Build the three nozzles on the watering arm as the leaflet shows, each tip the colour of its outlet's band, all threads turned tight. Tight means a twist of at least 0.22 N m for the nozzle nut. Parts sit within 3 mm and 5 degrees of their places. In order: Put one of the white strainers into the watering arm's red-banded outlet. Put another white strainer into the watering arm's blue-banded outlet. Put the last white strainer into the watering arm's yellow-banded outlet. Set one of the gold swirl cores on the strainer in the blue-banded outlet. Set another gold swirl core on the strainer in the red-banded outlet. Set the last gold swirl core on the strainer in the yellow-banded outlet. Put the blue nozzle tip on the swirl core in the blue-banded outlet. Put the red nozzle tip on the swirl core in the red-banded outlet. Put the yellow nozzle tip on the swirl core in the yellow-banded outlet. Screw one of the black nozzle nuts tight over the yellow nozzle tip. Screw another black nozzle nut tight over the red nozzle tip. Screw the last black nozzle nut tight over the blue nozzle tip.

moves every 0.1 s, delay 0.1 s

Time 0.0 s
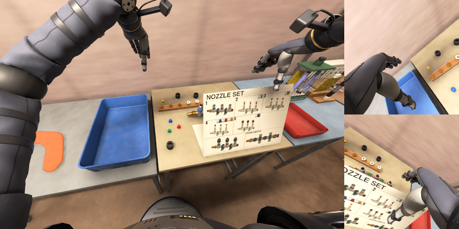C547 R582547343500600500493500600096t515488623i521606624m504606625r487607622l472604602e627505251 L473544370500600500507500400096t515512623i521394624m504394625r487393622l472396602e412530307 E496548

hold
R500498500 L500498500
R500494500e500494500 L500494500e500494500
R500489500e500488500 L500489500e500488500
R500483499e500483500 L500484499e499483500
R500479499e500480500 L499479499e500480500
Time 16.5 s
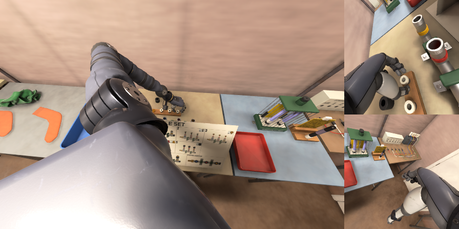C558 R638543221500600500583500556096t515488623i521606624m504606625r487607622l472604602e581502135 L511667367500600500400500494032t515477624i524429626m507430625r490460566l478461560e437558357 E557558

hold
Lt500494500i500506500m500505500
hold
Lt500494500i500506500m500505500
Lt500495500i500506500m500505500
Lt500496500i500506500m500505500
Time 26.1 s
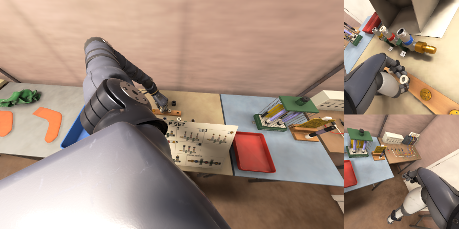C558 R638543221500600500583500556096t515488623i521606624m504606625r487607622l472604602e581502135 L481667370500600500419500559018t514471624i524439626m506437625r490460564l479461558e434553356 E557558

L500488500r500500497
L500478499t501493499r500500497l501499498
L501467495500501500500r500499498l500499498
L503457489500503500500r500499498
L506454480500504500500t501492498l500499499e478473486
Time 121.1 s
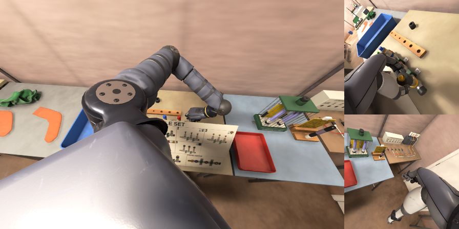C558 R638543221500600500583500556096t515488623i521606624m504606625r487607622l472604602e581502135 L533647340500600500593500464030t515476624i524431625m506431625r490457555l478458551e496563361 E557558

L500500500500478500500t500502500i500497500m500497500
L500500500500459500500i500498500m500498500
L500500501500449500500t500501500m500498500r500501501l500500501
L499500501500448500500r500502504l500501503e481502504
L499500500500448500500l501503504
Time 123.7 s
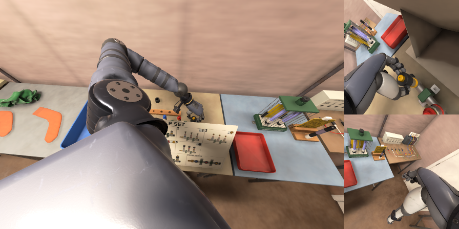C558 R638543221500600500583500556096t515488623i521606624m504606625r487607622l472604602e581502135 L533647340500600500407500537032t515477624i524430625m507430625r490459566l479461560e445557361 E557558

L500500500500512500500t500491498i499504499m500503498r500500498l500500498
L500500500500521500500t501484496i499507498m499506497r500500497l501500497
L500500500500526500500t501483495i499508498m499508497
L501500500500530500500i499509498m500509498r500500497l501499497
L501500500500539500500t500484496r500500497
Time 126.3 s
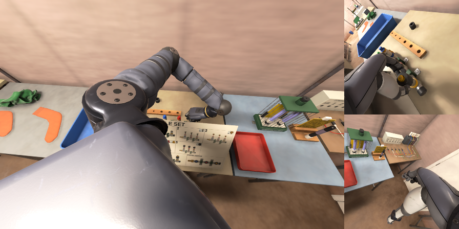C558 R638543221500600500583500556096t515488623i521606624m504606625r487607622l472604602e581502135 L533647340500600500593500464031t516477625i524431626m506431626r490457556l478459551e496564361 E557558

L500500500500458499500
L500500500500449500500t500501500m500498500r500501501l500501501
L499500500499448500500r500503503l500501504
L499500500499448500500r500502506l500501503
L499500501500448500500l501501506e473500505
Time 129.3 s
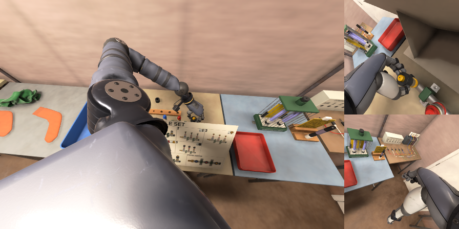C558 R638543221500600500583500556096t515488623i521606624m504606625r487607622l472604602e581502135 L533647340500600500412500547029t516476624i524431625m506432625r490460563l479461557e447556362 E557558

L500500500500530500500r500500497e512513501
L500500500500539500500r500500497l500500498
L500500499500548500500r500500497l500500498
L501500499500552500500
L500500500500553500500r500499498l500499498e543510504
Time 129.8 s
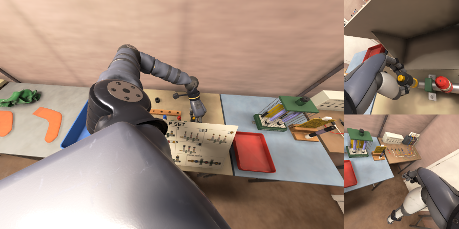C558 R638543221500600500583500556096t515488623i521606624m504606625r487607622l472604602e581502135 L533647340500600500464500593029t516476624i524432625m506432625r490460559l479460554e456563363 E557558

L500500500500553500500
L500500499501553500500
L500500499501553500500r499499499l500499499
L500500500501553501500e540500497
L500500500501553501500e539494497
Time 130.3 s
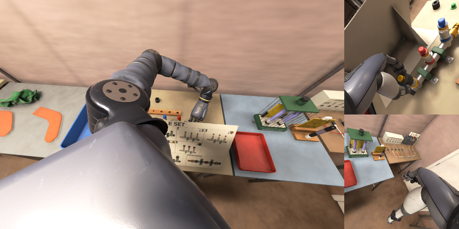C558 R638543221500600500583500556096t515488623i521606624m504606625r487607622l472604602e581502135 L533647339501600499557500582029t516476624i524432625m506432625r490459557l478459552e478568363 E557558

L500500500501553500500t499483496r500499499l500499499
L500500500501553500500
L500500500501553500500e523495496
L500500500501553500500
L500500500501548500500
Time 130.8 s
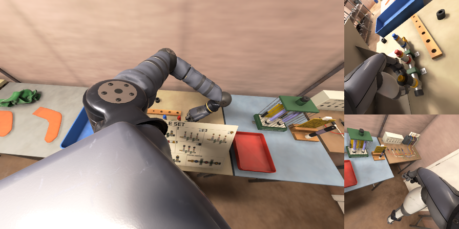C558 R638543221500600500583500556096t515488623i521606624m504606625r487607622l472604602e581502135 L533647340500600499599500489029t516476624i524432625m506432625r490458556l478458551e495565361 E557558

L500500500501529500500
hold
L500500500500502499500
hold
hold
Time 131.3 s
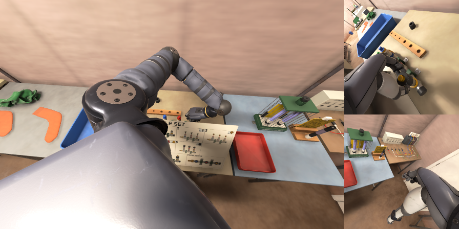C558 R638543221500600500583500556096t515488623i521606624m504606625r487607622l472604602e581502135 L533647340500600500593500463029t515476624i524432625m506432625r490458556l478458551e496564361 E557558

Lt500488497i499506498m500505498
L500499500500499500500t500497500i500502500m500502500
Lt500501500i500499500m500499500
L500499500500496500500t500502500i500498500m500498500
L500500500500478500500t500503500i500497500m500497500
L500500500500458500500e493504501
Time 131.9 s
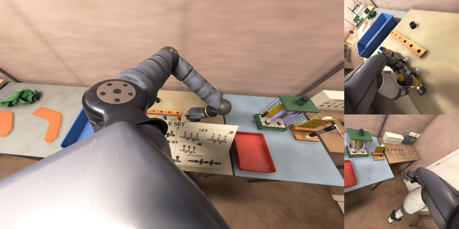C558 R638543221500600500583500556096t515488623i521606624m504606625r487607622l472604602e581502135 L533647340500600500594500466033t515478625i524430625m506430626r490458556l478458551e496564361 E557558

L500500500500449500500i500498500m500498500r500501502l500501501
L500500501500448500500r500503503l501502505
L499500500500448500500i499499500r500501506l500501503
L499500500500448500500t500499500r500501504l501501505e473499505
L499500500500448500500r500500503l500501504
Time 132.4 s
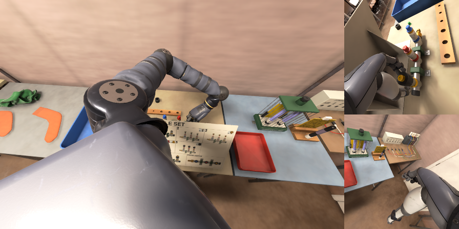C558 R638543221500600500583500556096t515488623i521606624m504606625r487607622l472604602e581502135 L533647340500600500586500552038t515480625i524427625m506427626r490460560l478460554e488567362 E557558

L500500500500448499500r500500502
L500500500500448499500r500500502l500501502
L499500500500448499500r500500502
L499500500500448499500r500500502l501500501e457489500
L499500500500448499500r500500502
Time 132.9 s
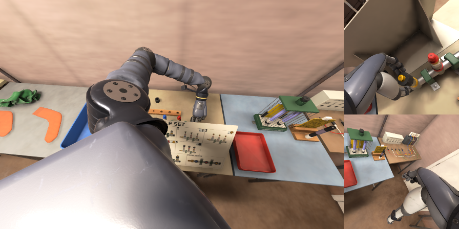C558 R638543221500600500583500556096t515488623i521606624m504606625r487607622l472604602e581502135 L533647340500600500495500600037t515479625i523427626m506427626r490460564l478461559e464564364 E557558

L499500499500448499500
L499500499500450500500
L500500499500459499500
L500500499500469499500
L500500499500473500500
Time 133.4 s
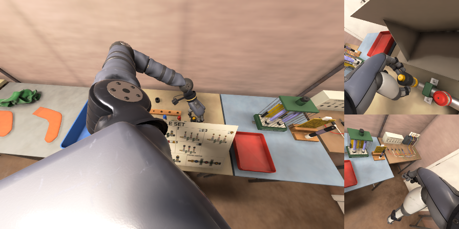C558 R638543221500600500583500556096t515488623i521606624m504606625r487607622l472604602e581502135 L534647340500600500421500561037t515479625i523427626m506427626r490460566l479461559e448559362 E557558

L500500499500476500500
L500499498500485499500
hold
L500500500500499500500
hold
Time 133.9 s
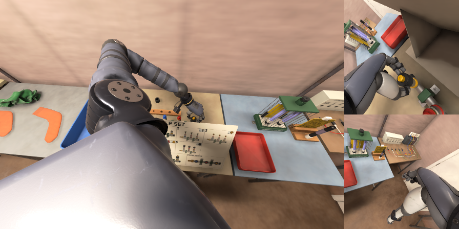C558 R638543221500600500583500556096t515488623i521606624m504606625r487607622l472604602e581502135 L533647340500600500407500536037t515479625i523427626m506427626r490460566l479461559e445557361 E557558

L500500500t500495500i500505500m500505500
L500500500t500494500m500506500
Lt500499500i500506500m500506500
L500500500500501500500t500495499i500502500m500502499
L500501500500503500500t501488497i500504499m500504498r500499498l500500498
L499501501500512500500t501481495i499507498m500507497r500500497
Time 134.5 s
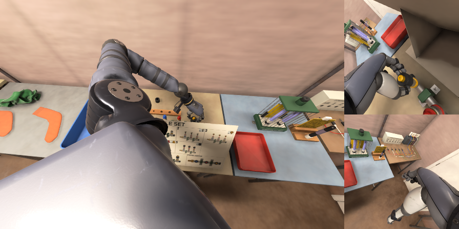C558 R638543221500600500583500556096t515488623i521606624m504606625r487607622l472604602e581502135 L534647340500600500407500537031t515478625i524431626m506431626r490460566l479461559e445557361 E557558

L500501500500521500500t501481495r500500497l501500497
L501500500500526500500i499510498m500509497r500500497
L501500500500530500500r500500497l501499498
L500500500500539500500r500500497l500500498
L500500500500548500500r500500497l500500498
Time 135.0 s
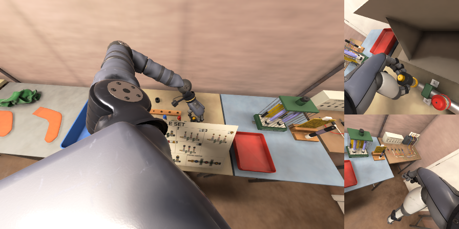C558 R638543221500600500583500556096t515488623i521606624m504606625r487607622l472604602e581502135 L533648340500600500432500574029t516475624i524431626m506432625r490460561l479460555e453561362 E557558

L500500500500552500500
L500500500500553500500r500499497l500499498
L500500500501553500500e545508502
L500500500501553500500
L500500500501553501500r499499499l500499499
